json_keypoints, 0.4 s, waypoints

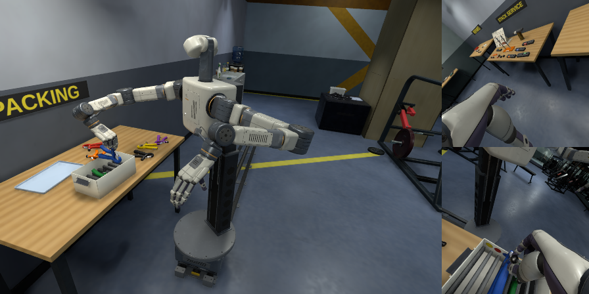R 501 -176 203, -11 -15 -98, -59 80 -6, 4, tips 15 34 125, 15 60 126, 7 44 66, -10 42 59, -22 41 53. L 399 480 303, 0 1 -100, -100 -8 0, 96, tips 15 12 123, 21 -106 124, 4 -106 125, -13 -107 122, -28 -104 102. Base. Camera 688 1000 767, -55 -71 -44, -81 58 7
{"right": {"points": [514.2, -157.6, 320.5, 508.0, -185.5, 203.4, 493.9, -166.5, 202.0], "thumb": [14.8, 33.7, 124.8], "index": [15.4, 60.5, 125.8], "middle": [6.6, 44.3, 65.7], "ring": [-10.0, 41.6, 58.6], "little": [-21.9, 41.2, 52.9]}, "left": {"points": [399.3, 479.5, 422.9, 341.6, 475.5, 302.8, 457.2, 485.3, 303.0], "thumb": [15.1, 12.0, 123.1], "index": [21.1, -105.7, 124.2], "middle": [4.0, -106.2, 125.3], "ring": [-12.5, -106.9, 121.5], "little": [-28.1, -104.4, 102.2]}, "base": [0.0, 0.0, 0.000]}

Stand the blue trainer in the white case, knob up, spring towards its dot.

{"right": {"points": [517.4, -155.9, 263.8, 507.1, -184.5, 147.3, 495.1, -168.5, 146.1], "thumb": [15.5, 41.6, 122.8], "index": [16.4, 52.9, 123.7], "middle": [6.6, 44.3, 65.6], "ring": [-9.8, 41.2, 59.1], "little": [-21.6, 41.3, 52.9]}, "left": {"points": [399.4, 479.6, 422.7, 341.7, 475.5, 302.6, 457.3, 485.3, 302.8]}, "base": [-0.1, 0.0, 0.000]}
